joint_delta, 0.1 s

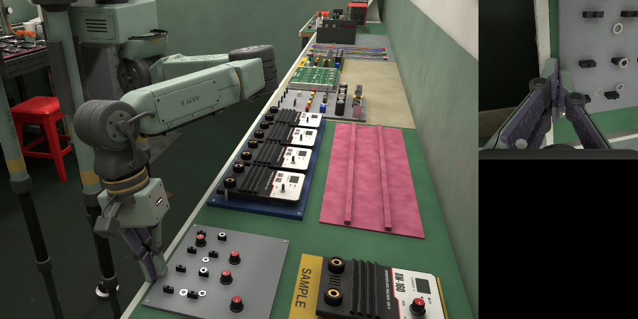R joints 18 101 90 98 90 94 -25, 474 -484 821, 21 -1 -98, 98 -2 21, 0. Torso joints 578. Base. Camera 735 -927 1264, -24 86 -45, 96 26 0

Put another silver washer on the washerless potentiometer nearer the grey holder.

R499503497502497502497500 B500500500
